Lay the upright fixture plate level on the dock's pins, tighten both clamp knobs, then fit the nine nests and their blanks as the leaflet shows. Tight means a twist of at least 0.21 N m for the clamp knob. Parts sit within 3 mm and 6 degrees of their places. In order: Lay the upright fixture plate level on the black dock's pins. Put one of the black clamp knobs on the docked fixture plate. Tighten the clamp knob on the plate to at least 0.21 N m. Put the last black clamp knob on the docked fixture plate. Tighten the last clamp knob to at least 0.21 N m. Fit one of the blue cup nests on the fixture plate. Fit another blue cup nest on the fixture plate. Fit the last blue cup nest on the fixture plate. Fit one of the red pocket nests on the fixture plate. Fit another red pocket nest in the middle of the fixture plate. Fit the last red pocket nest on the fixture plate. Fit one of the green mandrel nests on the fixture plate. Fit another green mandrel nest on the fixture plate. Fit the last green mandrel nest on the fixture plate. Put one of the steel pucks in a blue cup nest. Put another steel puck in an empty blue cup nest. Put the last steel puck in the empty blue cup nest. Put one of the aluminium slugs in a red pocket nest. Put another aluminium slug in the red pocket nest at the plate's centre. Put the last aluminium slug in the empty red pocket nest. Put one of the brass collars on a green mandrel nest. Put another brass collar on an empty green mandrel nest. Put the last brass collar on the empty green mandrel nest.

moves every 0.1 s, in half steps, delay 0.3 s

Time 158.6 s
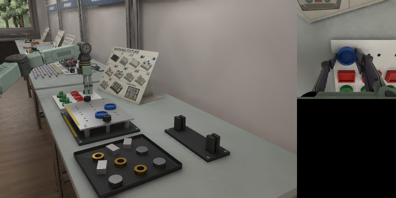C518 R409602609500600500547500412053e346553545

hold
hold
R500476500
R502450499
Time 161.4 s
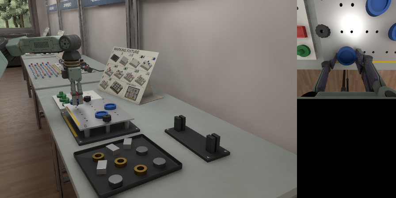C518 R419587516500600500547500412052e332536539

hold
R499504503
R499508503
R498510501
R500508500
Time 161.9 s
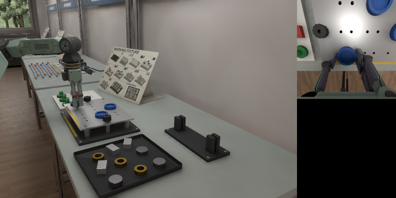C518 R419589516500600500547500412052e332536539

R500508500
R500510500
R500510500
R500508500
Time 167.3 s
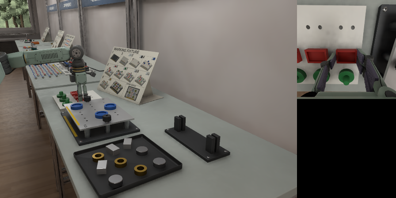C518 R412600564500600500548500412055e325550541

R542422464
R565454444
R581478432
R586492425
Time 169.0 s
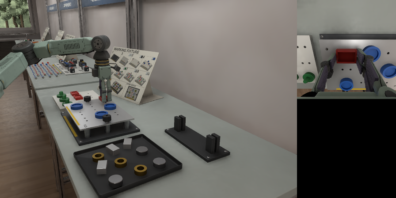C518 R448588532500600500547500412055e359539542

R499510498
R500510500
R500508500
R500508500
R500510500
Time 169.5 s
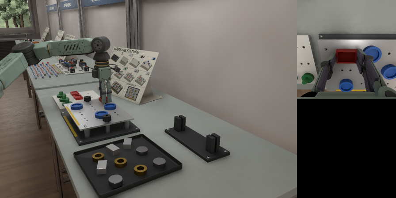C518 R448590532500600500547500412055e359540542

R500510500
hold
hold
R500502500500500500514
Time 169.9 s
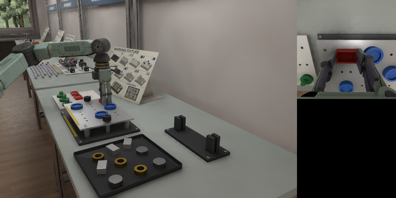C518 R448592532500600500547500412055e359541542

R500502500500500500510
hold
hold
hold
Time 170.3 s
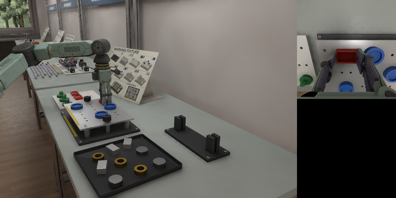C518 R448593532500600500547500412059e359541542

hold
R501488502
R500468500
R492450509
R476442526
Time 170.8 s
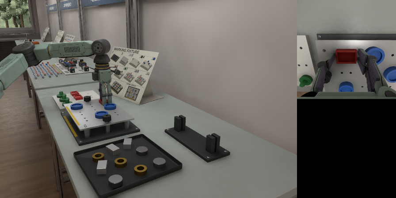C518 R448592532500600500547500412065e359540542

R456450548500498500504
R441476562
R433496572
R430502575
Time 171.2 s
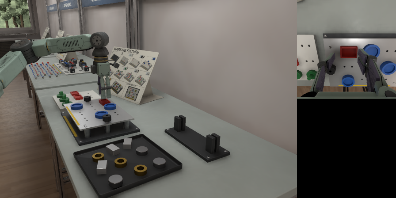C518 R446583535500600500547500412065e357537541

R430500575
R432500574
R432500574
R430500575
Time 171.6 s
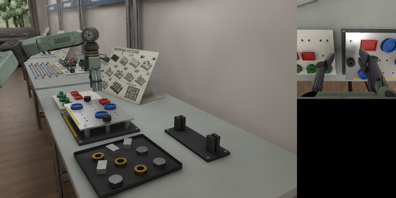C518 R432580549500600500548500412069e344537541

R430500575
R429500576
R435514568e468518498
R449536555e473530502
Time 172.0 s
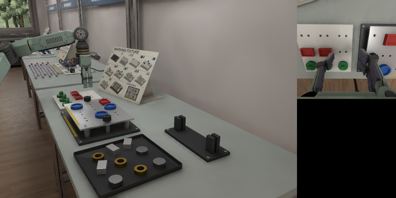C518 R416580567500600499548499412069e331540540

R468546537
R486542515
R497528502
hold
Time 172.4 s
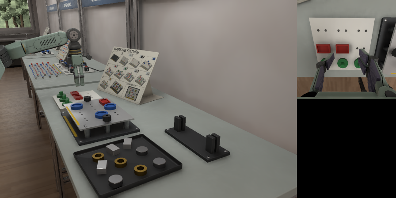C518 R403585581500600499548499412069e325545540

hold
R500500500
hold
R500510500
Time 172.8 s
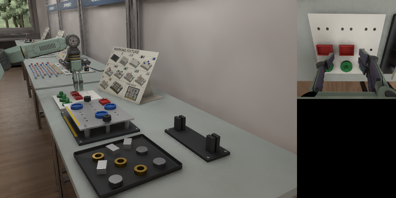C518 R402590582500600500548500412069e324547540

R502526499
R500540500
R500546500
R500540500
R500534500
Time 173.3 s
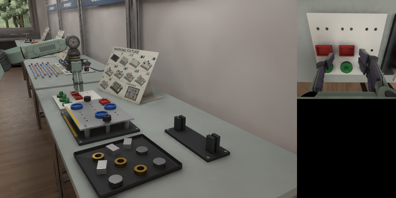C518 R402592582500600500548500412069e324548540

R500522500
hold
hold
R500500500500500500475
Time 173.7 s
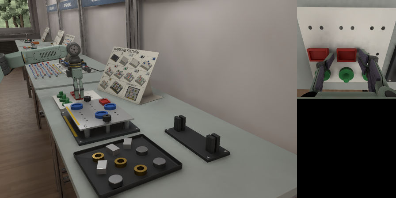C518 R402602582500600500548500412069e323553541

R500500500
hold
hold
hold
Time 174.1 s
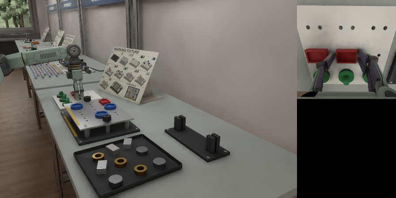C518 R402602582500600500548500412068e323553541

hold
hold
hold
hold
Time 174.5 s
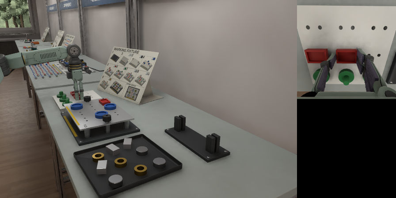C518 R402602582500600500548500412055e323553541

hold
R500474500
R502446499
R505420493
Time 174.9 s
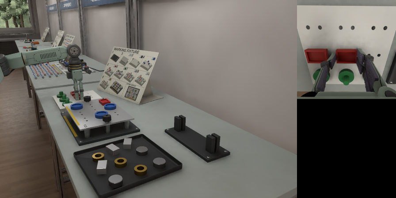C518 R402602582500600500548500412055e323553541

R510406481
R526422453
R542452425
R552478407
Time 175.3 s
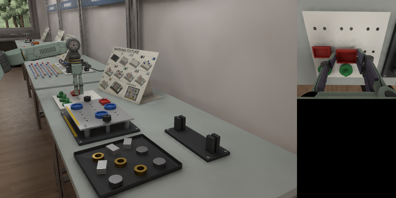C518 R403592581500600500548500412055e324548540

R555492401
R554500402
R554502399
R554500402
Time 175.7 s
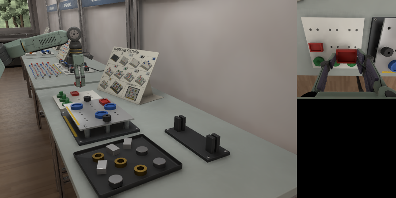C518 R412580564500600501548501412055e328540539

R554500402
R555500401
R555500401e558488503
R555500401
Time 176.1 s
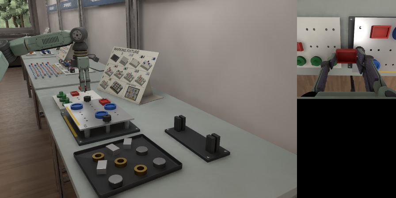C518 R422580546500600500548501412055e334537540

R554504402
R550514411
R543528422499502498500
R528538449
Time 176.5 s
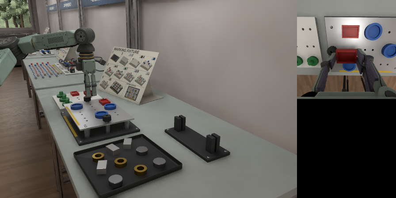C518 R434580524500600500548500412055e346533540

R511538480
R502524499
R499508503
hold
